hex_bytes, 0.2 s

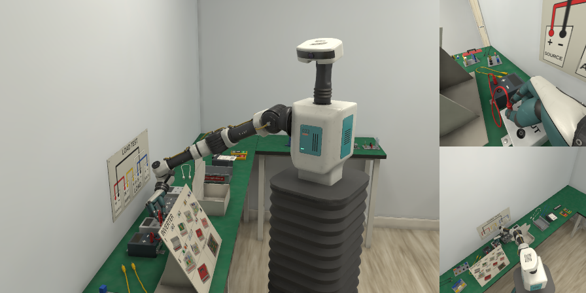R -272 826 1611, 37 71 -60, -80 -8 -59, 0, tips 15 35 124, 17 56 126, 6 45 63, -10 43 56, -22 42 51. Base. Camera 920, 0 30 96, 100 1 0

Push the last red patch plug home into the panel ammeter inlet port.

800800800800800800FFF800800800800800800800800800800800800800800800800800800
